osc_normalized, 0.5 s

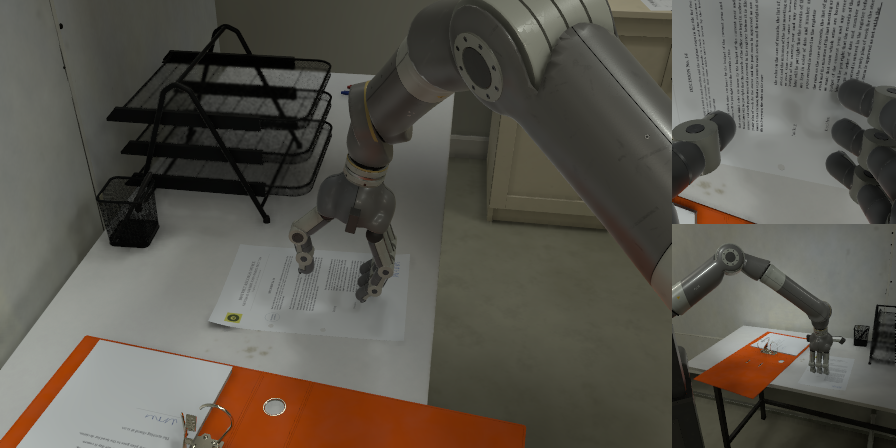R 26 -682 58, 16 -16 -97, -72 66 -22, 69, tips 0 -47 176, 30 45 178, 0 45 178, -30 45 178. Camera 526 38 752, -47 -68 -57, -82 58 -1

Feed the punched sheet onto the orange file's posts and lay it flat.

[0.015, -0.155, -0.135, 0.000, 0.000, 0.000, 0.08, 0.000, 0.000, 0.000, 0.000, 0.000, 0.000, 0.000, 0.000, 0.000, 0.000, 0.000, 0.000]
